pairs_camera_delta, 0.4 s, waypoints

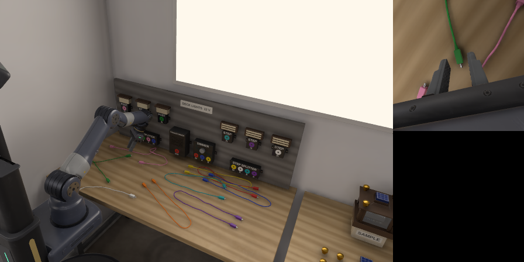R -402 102 1783, -46 85 26, -42 -46 78, 30. Base. Camera 1037, 4 -87 -49

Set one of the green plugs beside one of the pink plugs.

position x=-9 y=+42 z=+17 grip=-8
